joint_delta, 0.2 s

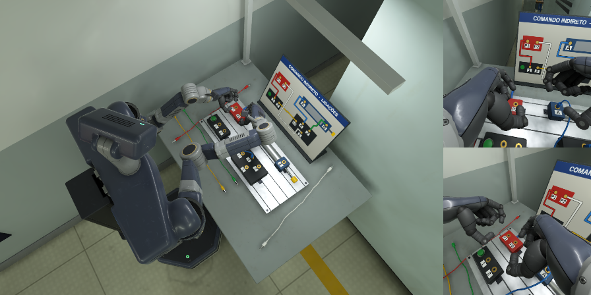R joints -53 65 69 80 -9 -99 -25, 522 87 213, -33 53 -78, 86 52 -1, 22, tips 17 21 106, 17 73 107, 7 43 74, -10 41 66, -21 39 60. L joints 48 29 -52 116 24 -79 58, 523 157 201, 28 -55 -79, -90 -43 -2, 21, tips 17 -22 106, 17 -72 108, 6 -43 74, -10 -41 66, -22 -39 59. Torso joints 644. Base. Camera 129 -418 1382, 18 34 -92, 83 -56 -4

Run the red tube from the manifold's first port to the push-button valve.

R491504489507500481496501t500500500i500500500m500500500r500500499l499500499 L535539514474586476402501i500499499m500500500r500500500l500500500 B500500500
